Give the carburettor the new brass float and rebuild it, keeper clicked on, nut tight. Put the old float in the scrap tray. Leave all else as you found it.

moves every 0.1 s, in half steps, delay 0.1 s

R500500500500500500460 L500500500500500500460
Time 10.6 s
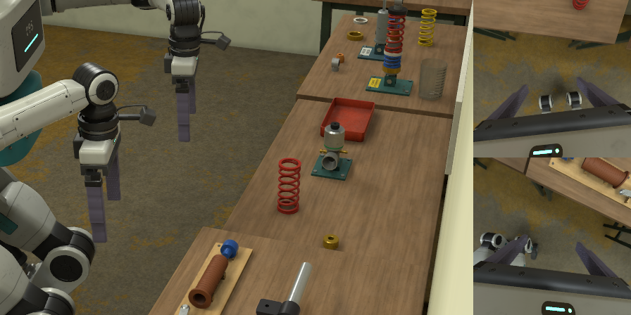C529 R441698551500600500495500400128e381642508 L473698645500600500495500400128e448640715

R505498505500500500460 L502496502500510500460
R512496514500500500460 L503488506500524500460
R526490530 L506476513500532500500
R542482546500500500460 L511462522500536500460
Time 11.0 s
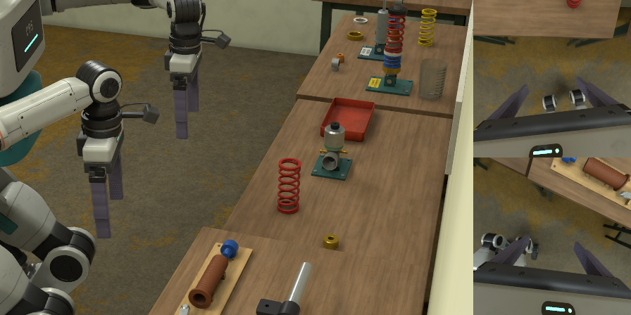C529 R443698553500600500495500400107e383642508 L474696646500600500483500401115e447640715

R554478560500500500473 L513454526500536500460
R563476569 L512452528500534500460
R567474572 L511460522500534500460
R567474574 L508474515502536500467
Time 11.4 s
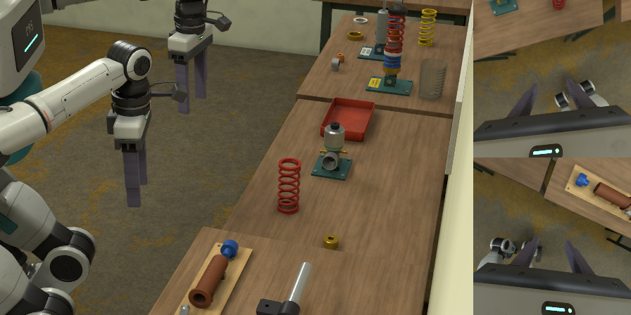C529 R456693567499600500495500400069e400640515 L477686651500600500457500409064e447636718

R567474574 L503486506502550500500e495474503
R567474572e572478564 L500496502500572500500e495474505
R562476567e560474563 L500500502500590500500
R558478562e552482562 L500500500500602500500
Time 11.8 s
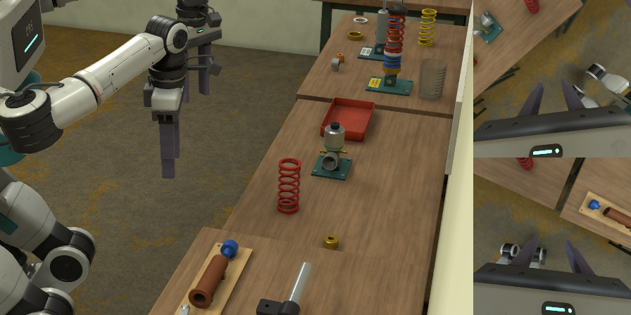C529 R471687583499600500495500400069e419637528 L477683653500600500422500438042e446631719

R546482549 L500500498500608500500
R530488532 L500500500500608500500
R514494516 L500500500500610500500e500504502
L500500500500610500500
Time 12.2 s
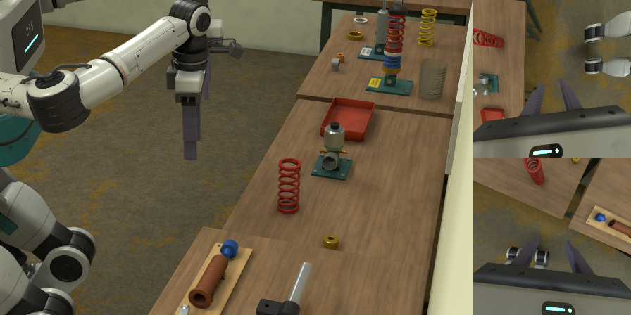C529 R479683592499600500495500400069e428634540 L477683653500600500401500514042e446633719

R502500500 L500500500500610500500
L500500498500610500500e500502500
L502500500500608500500
L500500500500608500500
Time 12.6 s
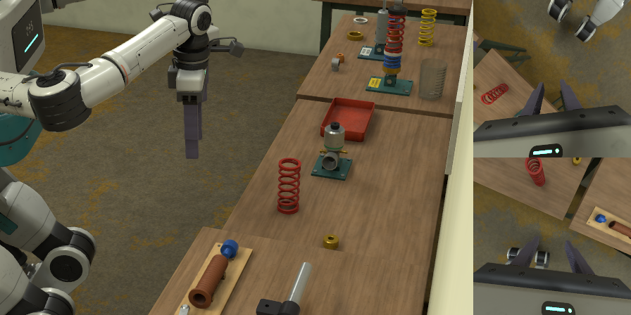C529 R480683592500600500495500400069e429633540 L477683652500600500436500577042e446634719

L500500500498610500500e497488506
L500500500498610500500e495478509
L500500500500604500500
L500500500500596500500
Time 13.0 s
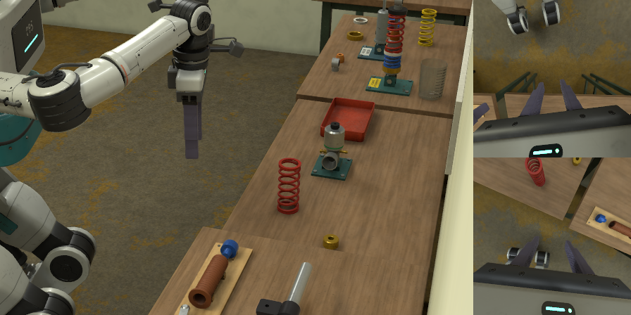C529 R480683592500600500495500400069e429633540 L477683653500600500523500597042e446632719

L500500500500568500500
L500500502500530500500
hold
hold
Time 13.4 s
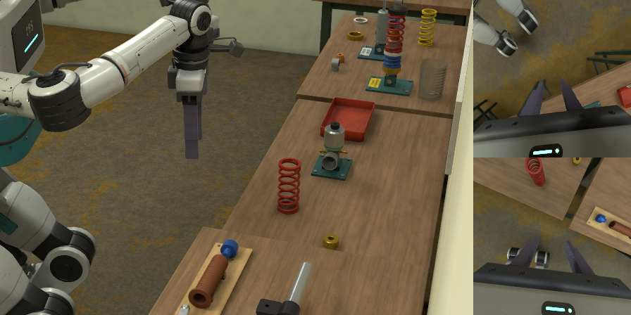C529 R480683592500600500495500400069e428633540 L477683653500600500560500580042e446633719

B501500500
B507500500
B517500501
B528500502
B538500503
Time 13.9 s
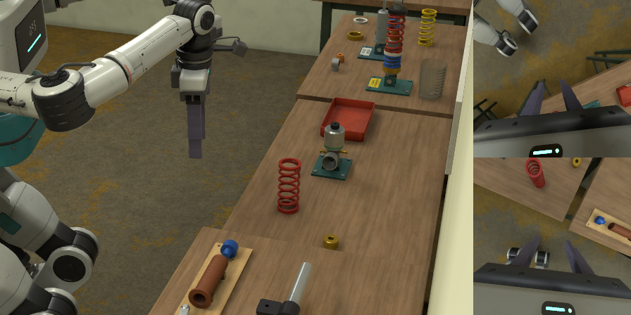C529 R483683592500600500495500400069e432633540 L480683653500600500559500580042e449633719

B547500504
B555500504
B560500504
B564501505
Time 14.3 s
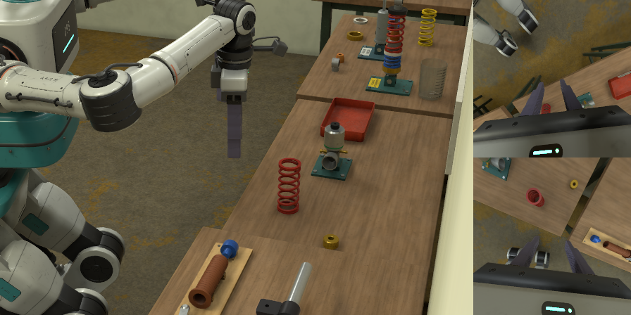C529 R503683593500600500496500400069e453633540 L500683653500600500559500581042e468633719

B565501505
B565500505
B562500504
B558500504
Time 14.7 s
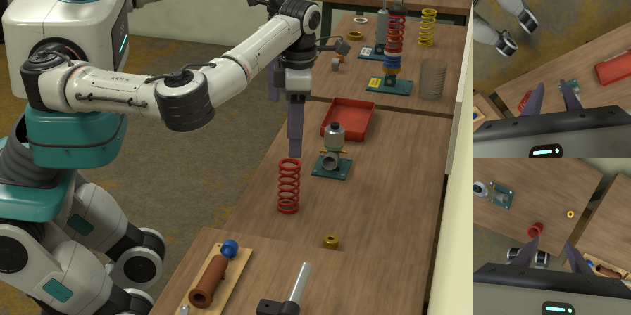C529 R533683594500600500498500400069e483633540 L529683654500600500557500582042e496633720

B552500504
B544500504
B535500503
B525500502
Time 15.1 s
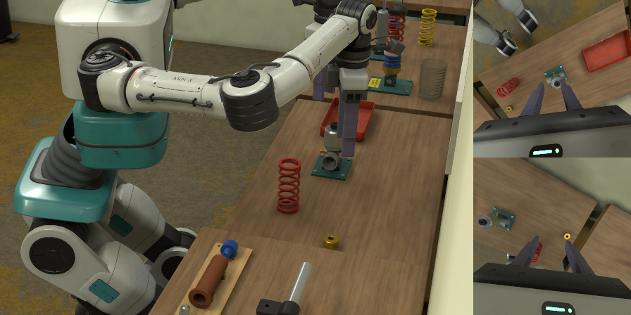C529 R557684595500600500499500400069e508633541 L553684655499600500556500583042e519633720

B514500501
hold
hold
hold
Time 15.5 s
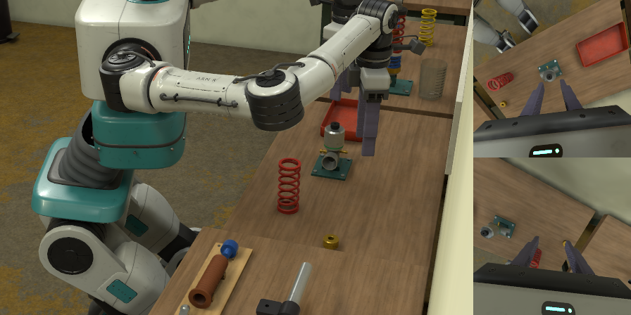C529 R565683596500600500499500400069e516633541 L560683656499600500556500583042e526633720

hold
hold
L500500500
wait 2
L498512498500502500495
L497528495
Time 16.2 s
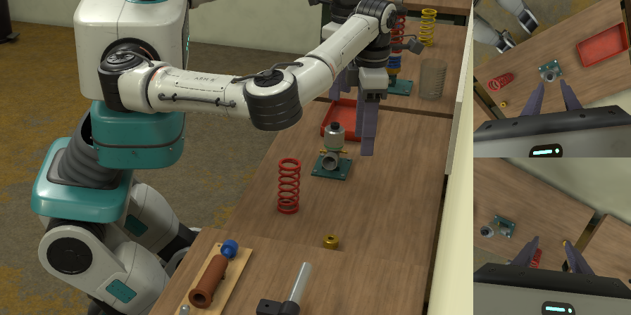C529 R564683596500600500499500400069e515633541 L559683656500600500556500583042e525633720

L495548495500504500500
L495560495500504498500
L495560495
L496552497500502500500
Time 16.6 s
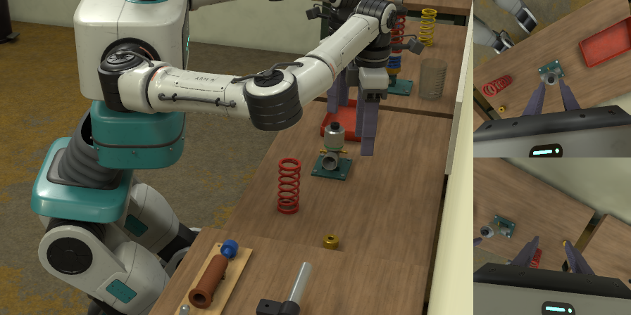C529 R564683596500600500499500400069e515633541 L558693654500600500558500581037e526638721

L498542500
L500532500
L500516500
L500504500
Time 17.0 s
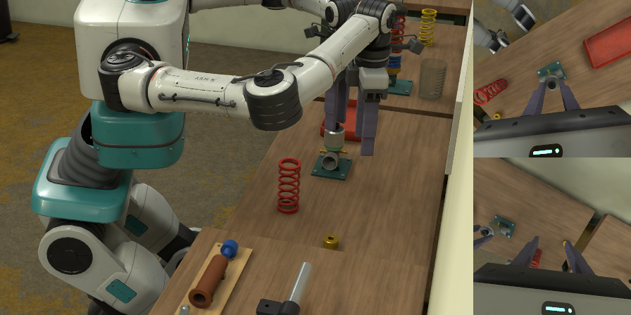C529 R564683596500600500499500400069e515633541 L558703654500600500559500581037e526643722

hold
L500500500500500500463
hold
hold
hold
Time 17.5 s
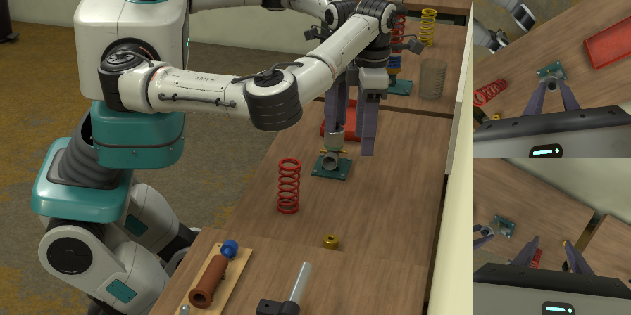C529 R564683596500600500499500400069e515633541 L558703654500600500559500581037e526643722

hold
hold
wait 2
L500498500500468500500e498490500
L500498500500434500500
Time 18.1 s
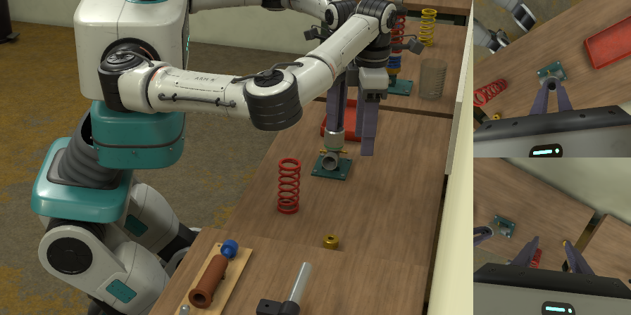C529 R564683596500600500499500400069e515633541 L558703654500600500559500581019e526643722

L500498500500412500500
L500498500500398500500
L500498500500392500500
L500498500500390500500e502498498
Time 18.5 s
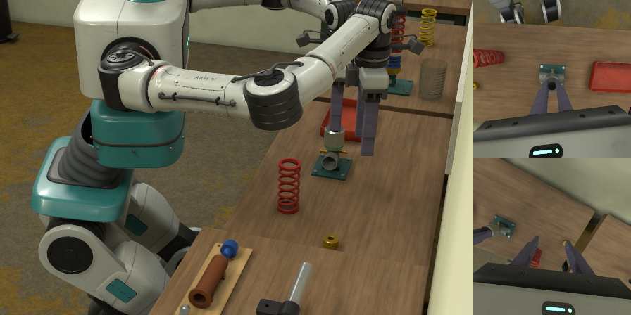C529 R564683596500600500499500400069e515633541 L558703654500600500500500600019e526643722

L500498500500390500500
L500498500500390500500
L500498500500390500500e502496498
L500498500500390500500
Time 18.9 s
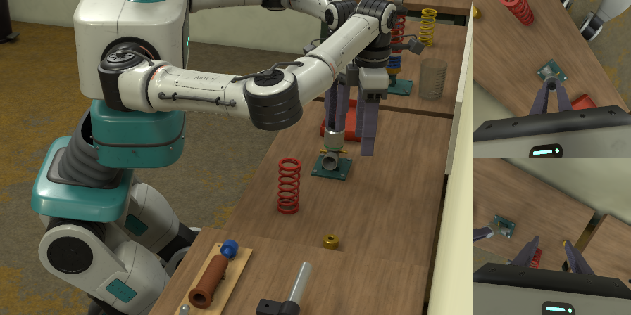C529 R564683596500600500499500400069e515633541 L558703654500600500426500567019e526643722

L500498500500390500500
L500498500500390500500e502498498
L500498500500392500500
L500498500500392500500
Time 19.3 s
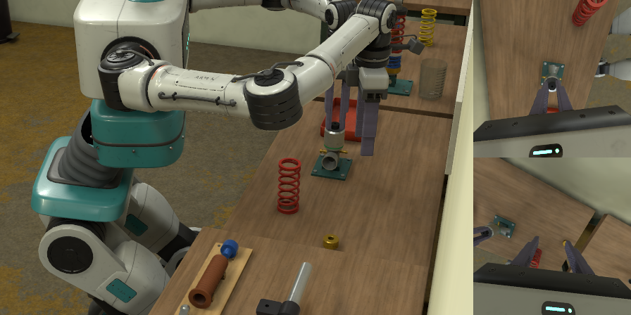C529 R564683596500600500499500400069e515633541 L558703654500600500400500490019e526643722

L500498500500390500500e500498502
L500498500500390500500
L500498500500390500500
L500498500500390500500e500498502
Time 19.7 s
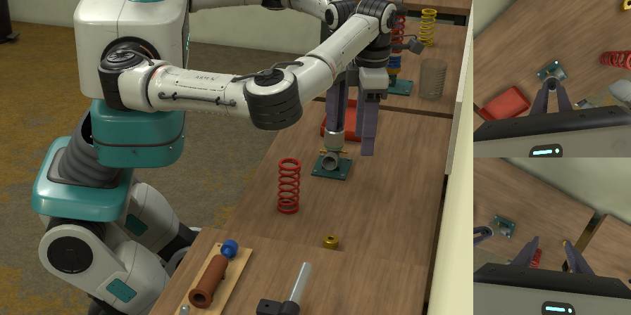C529 R564683596500600500499500400069e515633541 L558703654500600500440500420019e526643722

L500498500500390500500
L500498500500390500500
L500498500500390500500e500498502
L500498500500390500500
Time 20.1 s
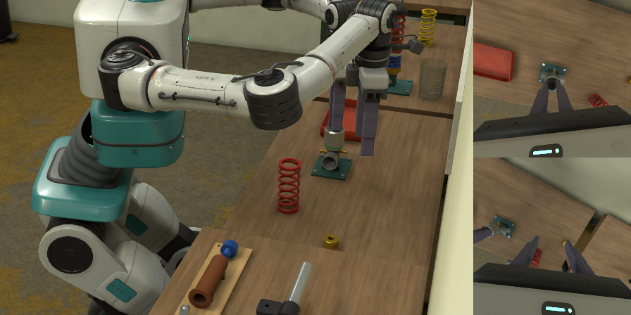C529 R564683596500600500499500400069e515633541 L558703654500600500519500402019e526643722

L500498500500390500500
L500498500500394500500e500498502
L500498500500406500500
L500498500500424500500
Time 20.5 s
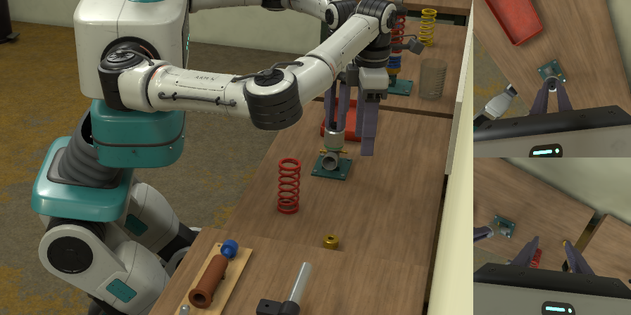C529 R564683596500600500499500400069e515633541 L558703654500600500585500447019e526643722

L500498500500456500500
hold
hold
hold
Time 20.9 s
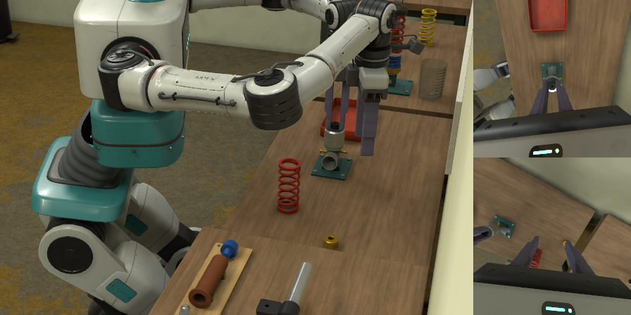C529 R564683596500600500499500400069e515633541 L558703654500600500598500481019e526643722

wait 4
L500496500500500500510
L500496500500500500508
hold
hold
hold
L498500500
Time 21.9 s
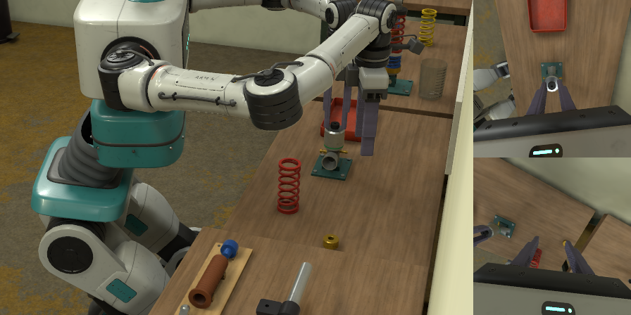C529 R564683596500600500499500400069e515633541 L558702654500600500598500481027e526643722

L498502500500516500500
L500502500500546500500e500496502
L500502500500574500500
L500500500500596500500
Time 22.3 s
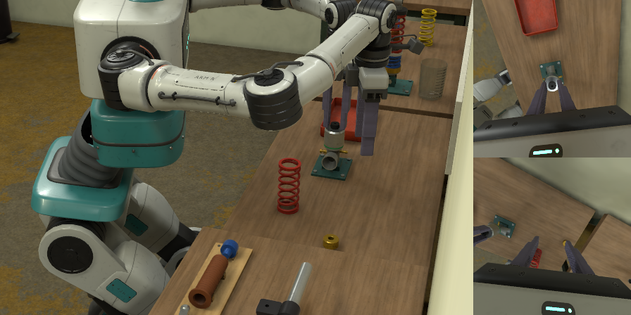C529 R564683596500600500499500400069e515633541 L558703654500600500591500458027e526643722

L500500500500606500500
L500500500500608500500e500498502
L500500500500610500500
L500500500500610500500
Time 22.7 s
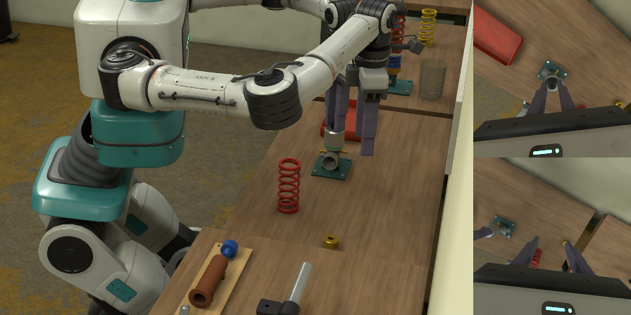C529 R564683596500600500499500400069e515633541 L558703654500600500534500406027e526643722

L500500500500610500500
L500500500500610500500e502496498
L500500500500610500500
L500500500500610500500
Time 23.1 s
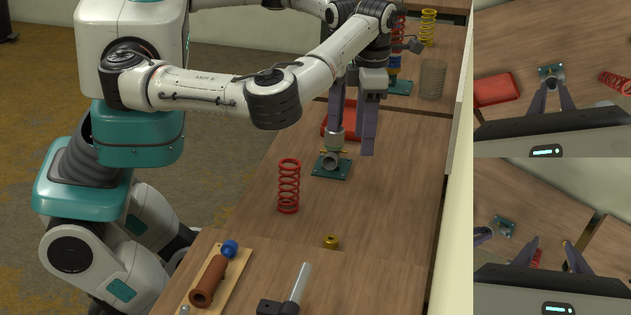C529 R564683596500600500499500400069e515633541 L558703654500600500453500412027e526643722

L500500500500610500500
L500500500500608498500e502496498
L500500500500608498500
L500500500500610500500
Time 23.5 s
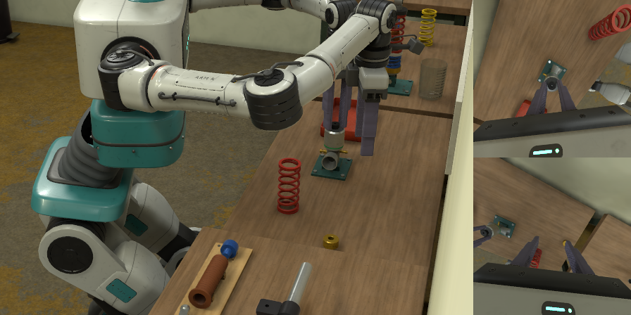C529 R564683596500600500499500400069e515633541 L558703654500600500403500476027e526643722

L500500500500610500500
L500500500500610500500e502496498
L500500500500610500500
L500500500500610500500
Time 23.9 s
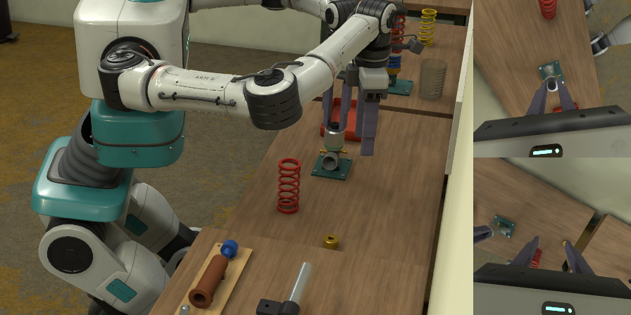C529 R564683596500600500499500400069e515633541 L558703654500600500412500547027e526643722

L500500500500610500500
Re500502500 L502500500500608498500e500494502
L500500500500608500500
L500498500500610500500
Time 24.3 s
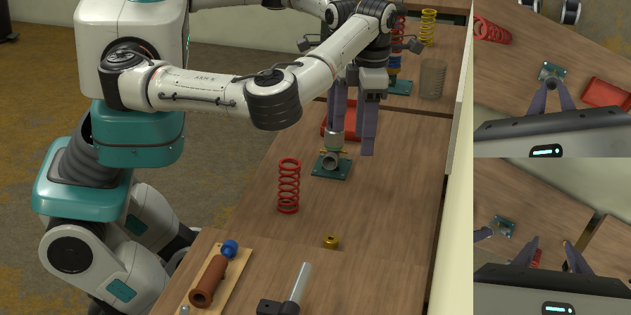C529 R564683596500600500499500400069e515633541 L558703654500600500485500599027e526643722

L500500500500602500500
L500500500500586500500
L500500500500560500500
L500500500500528500500
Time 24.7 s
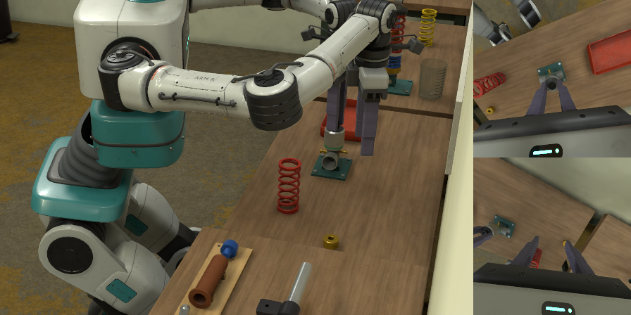C529 R564683596500600500499500400069e515633541 L558703654500600500548500588027e526643721

hold
hold
L500500500500500500487
hold
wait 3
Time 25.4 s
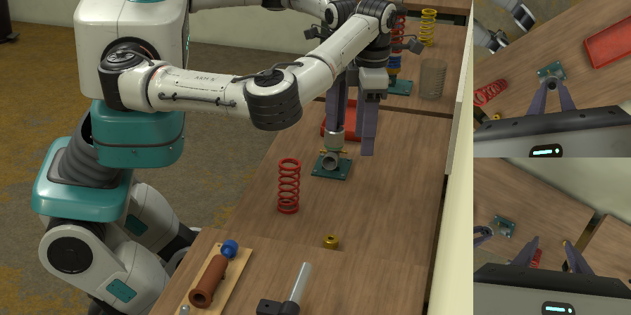C529 R564683596500600500499500400069e515633541 L558703654500600500559499581027e526643721

hold
L500500500500482500500e500494502
L500500500500452500493
L500500500500426500500
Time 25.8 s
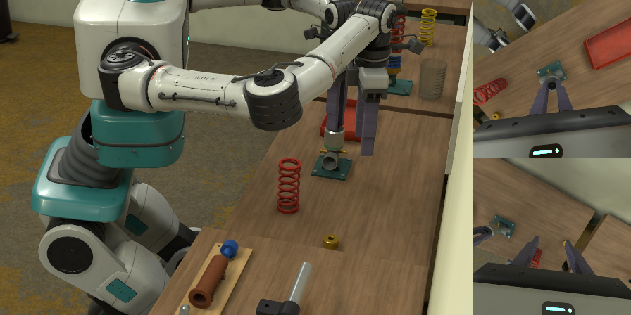C529 R564683596500600500499500400069e515633541 L558703654500600500558499582020e526643721

L500500500500406500504
Re498500500 L500500500500394500500e500496502
L500500500500390500500
L500500500500390500500
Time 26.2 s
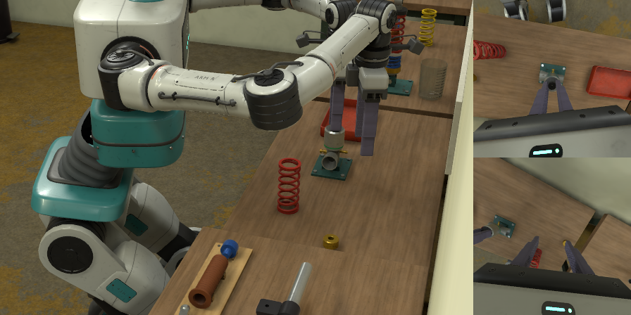C529 R564683596500600500499500400069e515633541 L558703654500600500490499600020e526642721

L500500500500390500500
L500500500500390500500e500498500
L500500500500390500500
L500500500500390500500
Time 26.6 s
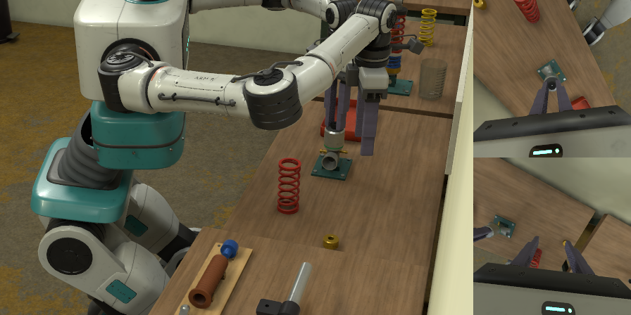C529 R564683596500600500500500400069e515633541 L558703654500600500420499559020e526643721

L500500500500390500500e500500502
L500500500500390500500
L500500500500390500500
Re500502500 L500500500500392500500e500496500
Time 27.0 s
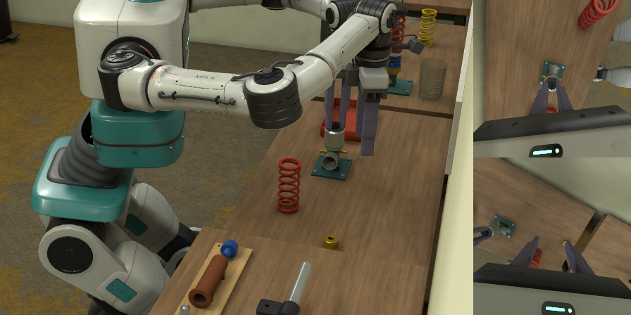C529 R564683596500600500499500400069e515632541 L558703654500600500402500480020e526643722

L500500500500392500500
L500500500500390500500
L500500500500390500500
Re500502500 L500500500500390500500e500496498
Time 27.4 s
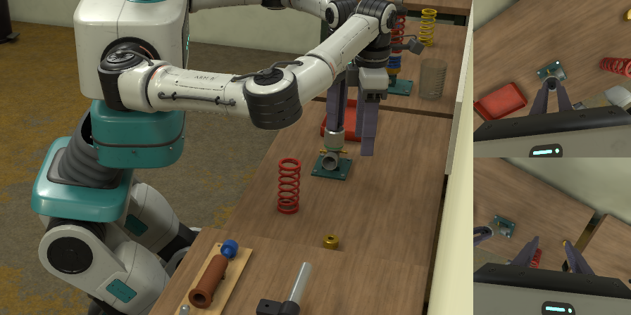C529 R564683595500600500499500400069e515633541 L558703654500600500449500414020e526643722

L500500500500390500500
L500500500500390500500
L500500500500390500500
Re500502500 L500500500500390500500e500496498
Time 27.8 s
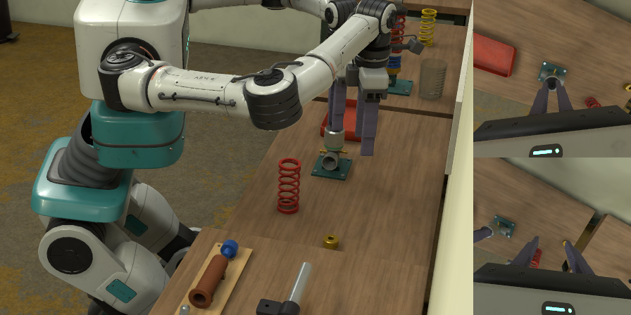C529 R564683596500600500499500400069e515633541 L558702654500600500529500404020e526643722

L500500500500390500500
L500500500500398500500
L500500500500414500500
L500500500500440500500e500498498
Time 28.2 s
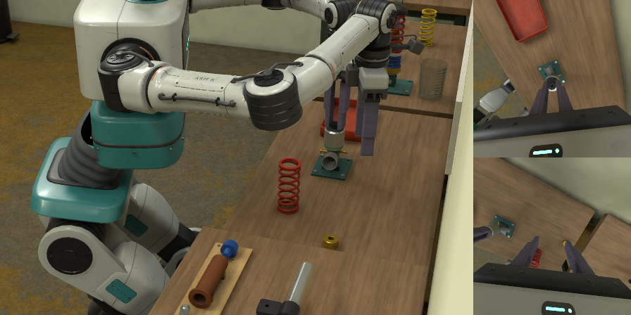C529 R564683596500600500499500400069e515633541 L558702654500600500589500455020e526643722

L500500500500472500500
hold
hold
hold
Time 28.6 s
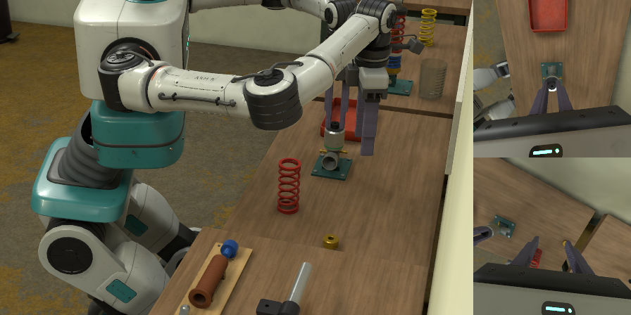C529 R564683596500600500499500400069e515633541 L558702654500600500598500481020e526643722

hold
L500502500
hold
hold
L500502500500500500510
L500502500500500500508
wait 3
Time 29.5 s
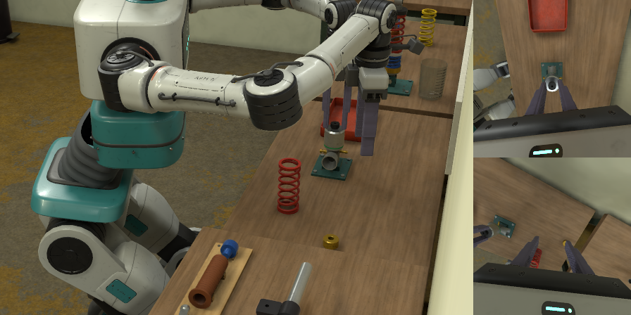C529 R564683596500600500499500400069e515633541 L558703654500600500598500481030e526643722

hold
L500500500500518500500
L500500500500546500500
L500500500500574500500
